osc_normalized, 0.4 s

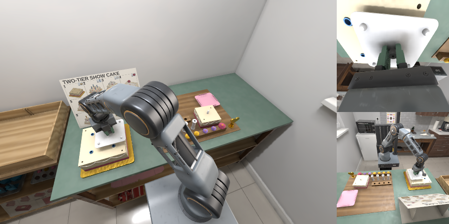R 448 305 138, 0 1 -100, 26 -97 -1, 17. Base. Camera 14 141 682, 63 -21 -75, -32 -95 0

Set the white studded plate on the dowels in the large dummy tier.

[-0.045, 0.264, -0.059, -0.005, -0.012, -0.001, 0.77, 0.000, 0.000, 0.000]
